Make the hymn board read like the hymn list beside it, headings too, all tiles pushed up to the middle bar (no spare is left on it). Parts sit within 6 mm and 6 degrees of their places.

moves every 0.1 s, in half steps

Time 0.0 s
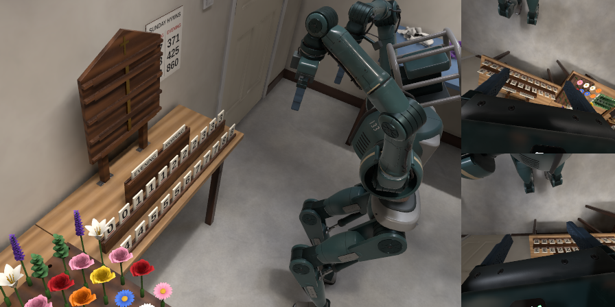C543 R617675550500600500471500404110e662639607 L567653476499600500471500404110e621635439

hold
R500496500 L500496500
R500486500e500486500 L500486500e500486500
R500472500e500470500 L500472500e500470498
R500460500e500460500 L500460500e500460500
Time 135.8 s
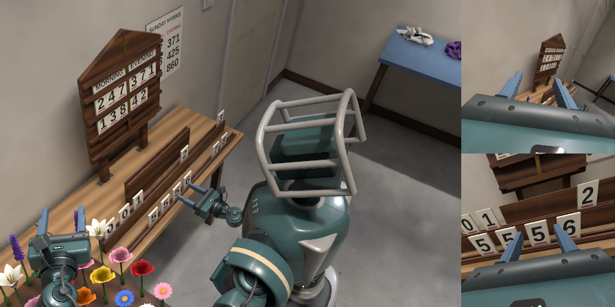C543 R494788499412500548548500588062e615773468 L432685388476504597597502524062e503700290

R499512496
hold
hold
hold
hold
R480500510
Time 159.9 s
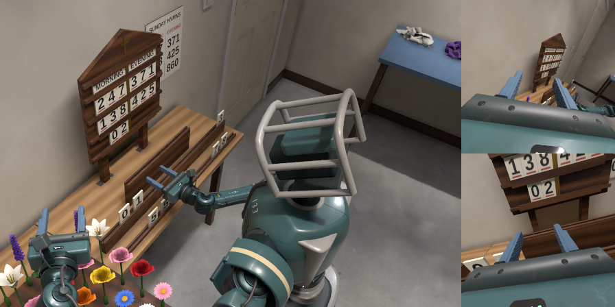C543 R469766495415500552552499585062e583768498 L432685388476504597597502524062e503700290

R576554445500492502500
R565570449500492502500
R549582459
R527580474
R511568485
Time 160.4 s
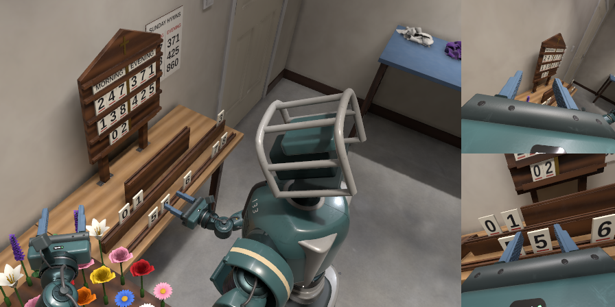C543 R484784483412499548548500588062e596770494 L432685388476504597597502524062e503700290

R503540493500498498500
hold
hold
R500500500
R497500503
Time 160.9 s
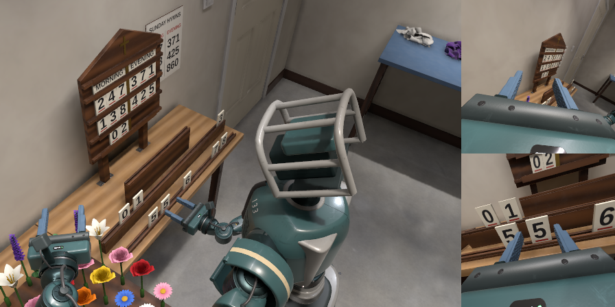C543 R484790482412500547547499588062e596771493 L432685388476504597597502524062e503700290

R482504510
R467504517
R469502517
R480502510
hold
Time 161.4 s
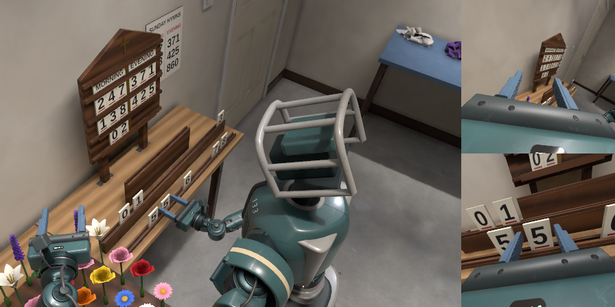C543 R478790486412500547547499588062e591771493 L432685388476504597597502524062e503700290

R498500502
R500500502500502500481
hold
R500500498500500500500
hold
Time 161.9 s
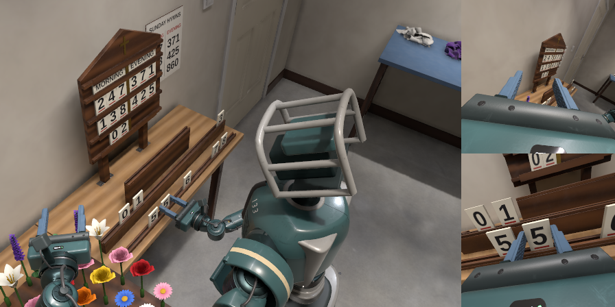C543 R478790486412500548548499588049e591771493 L432685388476504597597502524062e503700290

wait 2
R500498500500500500494
R500480500
R500460500
R502436500e504492518
R500418500
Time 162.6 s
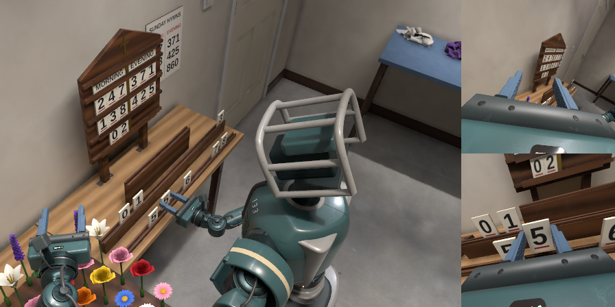C543 R478782486412500548548499588049e592770495 L432685388476504597597502524062e503700290

R488410501
R476408501
R454416504500500498500
R434428506497500497500
R420444509497500495500
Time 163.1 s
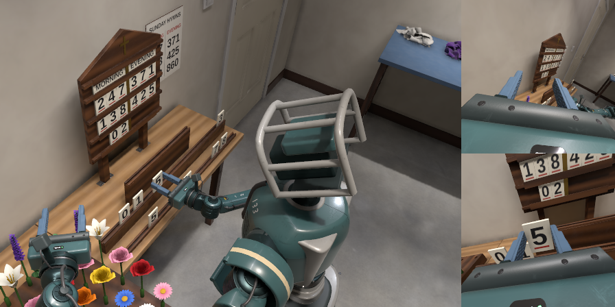C543 R469759487412502548548499588049e582768497 L432685388476504597597502524062e503700290

R413458512496500493500
R407468516496500493500
R404476518494498493500
R404480518494498493500
R406480518496500493500
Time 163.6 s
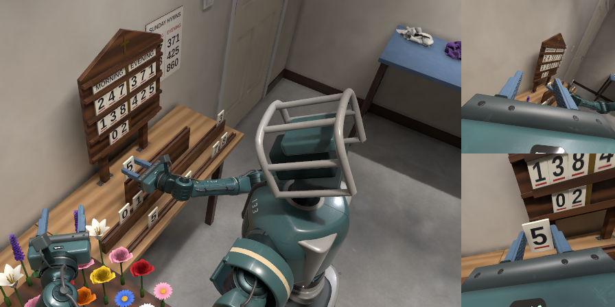C543 R443751491413510548548499588049e558762495 L432685388476504597597502524062e503700290

R406480518496500493500
R408482518496500491500
R422486517496500493500
R441488513497500495500
R469494507
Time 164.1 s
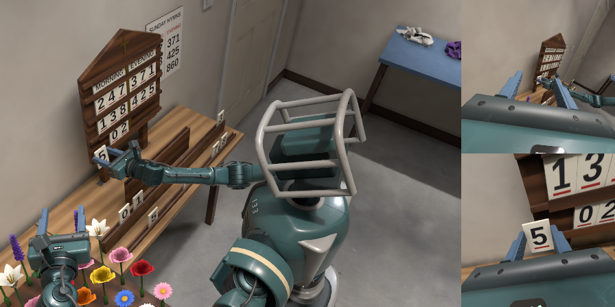C543 R421746495414517547548498588049e539750490 L432685388476504597597502524062e503701290

R490500502
hold
hold
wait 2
R500500502
hold
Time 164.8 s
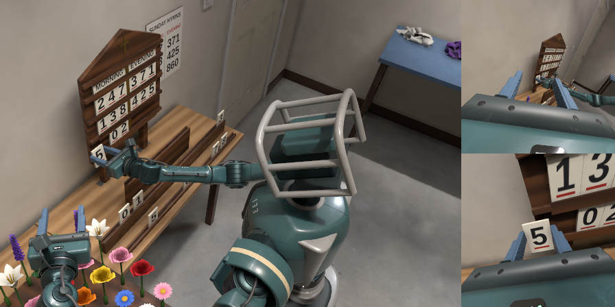C543 R419746495414517547548498588049e538749490 L432685388476504597597502524062e503700290

hold
R500500500
hold
R498500502
R484500510
R470498515
R474496512
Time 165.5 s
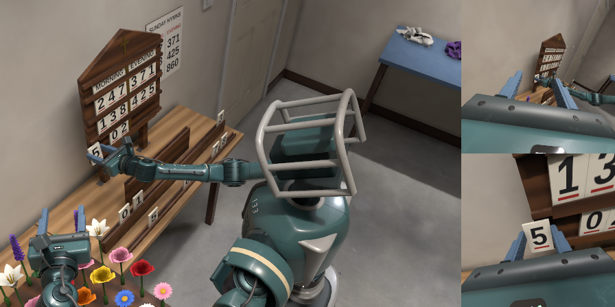C543 R415746498414517548548498588049e536747490 L432685388476504597597502524062e503700290

R487494507503500503500
R491496508508500517500
R494500509514500526500
R503502516512500520500
R513502524
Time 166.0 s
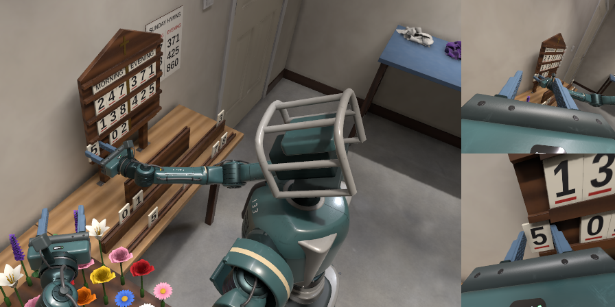C543 R414745501412501548548498588049e536748489 L432685388476504597597502524062e503700290

R516500525500500502500
R512500520500500502510
R509500514500500500509
R507500513500502500500
R511500514500514500500
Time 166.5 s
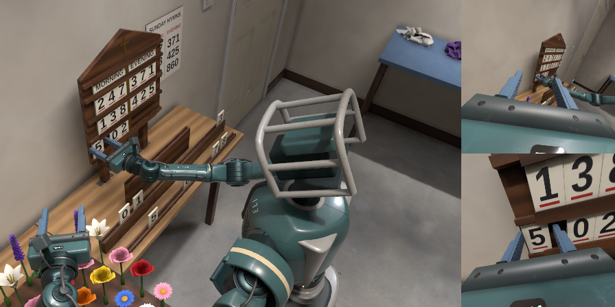C543 R417745505413500549549498587058e539749492 L432685388476504597597502524062e503700290

R517500515500524500500
R521500520500522500500
R521500530500516500500
R516500529
R510500518
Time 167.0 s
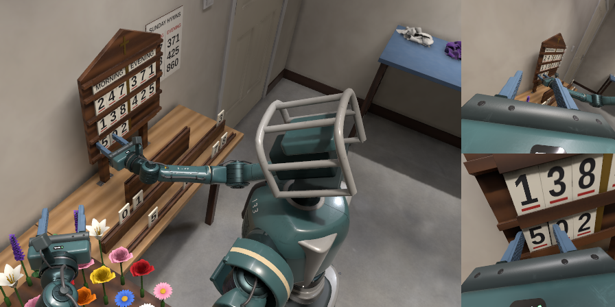C543 R422745512421500562562498579058e539750491 L432685388476504597597502524062e503700290

R504500507
hold
hold
R527502492
R554506486502502500504
R575516508500500500500
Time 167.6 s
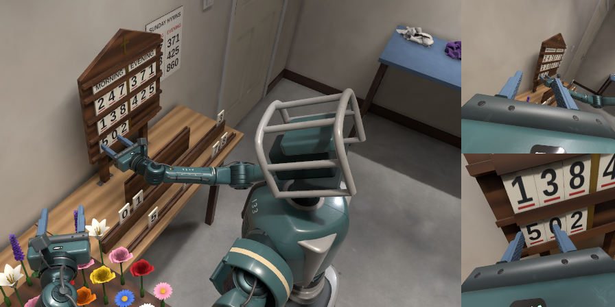C543 R428746511422500562562498578061e544754493 L432685388476504597597502524062e503701290

R585522535500496502500
R590528550500496502500
R591526554500496500500
R589526555500494500500
R589528553
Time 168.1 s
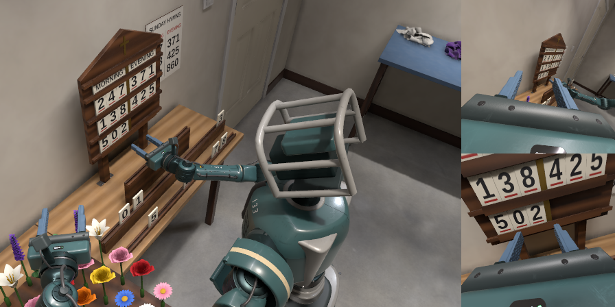C543 R452753523419500559559498581062e570760506 L432685388476504597597502524062e503700290

R591528552500496500500
R591526552500494500500
R589526555
R589528555500496500500
R589530553500496500500
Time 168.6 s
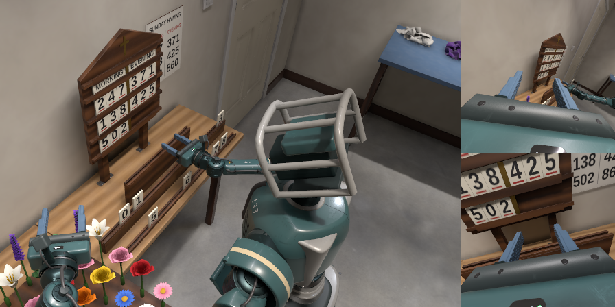C543 R477760538417501555555499583062e598755516 L432685388476504597597502524062e503701290

R589528553500496500500
R589528553500496500500
R589528555500496500500
R589528555500496500500e568446512
R589528555500496500500e558440514
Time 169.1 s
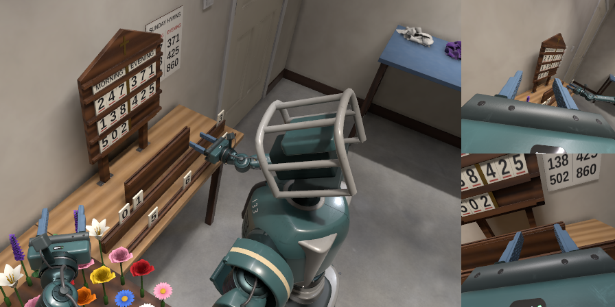C543 R502768552414501551551499586062e620742520 L432685388476504597597502524062e503701290

R589528555500496500500e548438514
R589528555e536438515
R585532555500498500500
R582540558498496502500
R572554560
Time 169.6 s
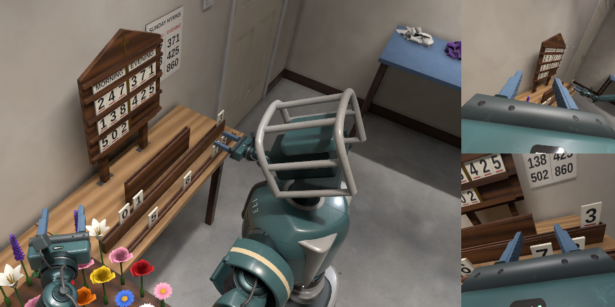C543 R526777567412501548548499588062e628727523 L432685388476504597597502524062e503700290

R557564557500500500500
R541562550
R529552539
R515530521
hold
